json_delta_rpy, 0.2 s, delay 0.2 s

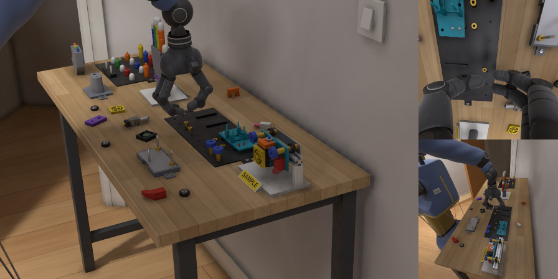R 705 -14 60, 0 0 -100, -98 -22 0, 14, tips 0 -19 159, 15 17 160, -15 17 161. Base. Camera 449 -1667 759, 17 89 -42, 98 -21 -5

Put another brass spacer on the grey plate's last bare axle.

{"arm": {"position": {"x": 1.1, "y": -0.5, "z": -8.9}}}
